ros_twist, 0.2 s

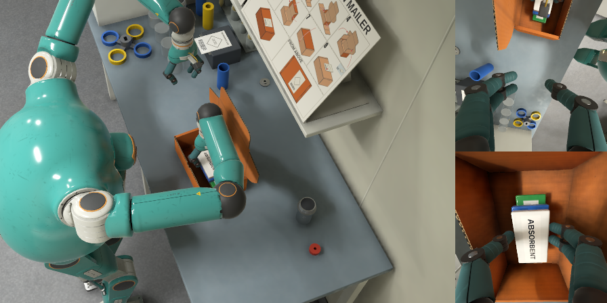R 416 -15 50, 0 -1 -100, 99 10 -1, 56, tips 0 -36 145, 12 37 147, -12 37 147. L 402 178 245, -1 0 -100, -97 -25 1, 45, tips 0 31 145, 12 -30 146, -12 -30 146. Base. Camera 71 -927 1662, 22 48 -85, 94 -35 4

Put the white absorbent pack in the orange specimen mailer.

right_twist: {linear: {x: -0.004, y: 0.001, z: 0.124}, angular: {x: 0.00, y: 0.00, z: 0.00}}
right_gripper: {position: 0.071}
right_thumb: {thumb_x: 0.000, thumb_y: -0.020, thumb_z: 0.000}
right_index: {index_x: 0.000, index_y: 0.015, index_z: 0.000}
right_middle: {middle_x: 0.000, middle_y: 0.012, middle_z: -0.001}
left_twist: {linear: {x: 0.000, y: 0.000, z: 0.000}, angular: {x: 0.00, y: 0.00, z: 0.00}}
left_gripper: {position: 0.045}
left_thumb: {thumb_x: 0.000, thumb_y: 0.000, thumb_z: 0.000}
left_index: {index_x: 0.000, index_y: 0.000, index_z: 0.000}
left_middle: {middle_x: 0.000, middle_y: 0.000, middle_z: 0.000}
cmd_vel: {linear: {x: 0.000, y: 0.000}, angular: {z: 0.00}}
